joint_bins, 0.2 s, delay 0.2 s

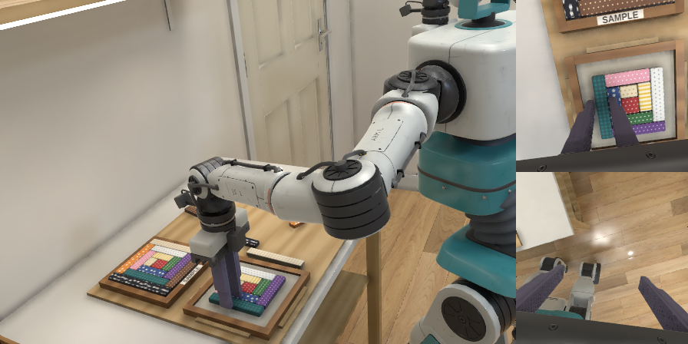R joints 115 54 -89 129 -64 98 -104, 316 -197 251, 0 0 -100, 0 -100 0, 128. L joints 97 119 -108 114 82 -80 21, 214 561 44, 1 0 -100, 42 -91 0, 26. Torso joints 353. Camera -473 916 669, 75 -50 -43, -59 -80 -11

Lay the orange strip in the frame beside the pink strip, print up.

128 128 128 128 128 128 128 255 128 121 131 141 129 123 116 67 128
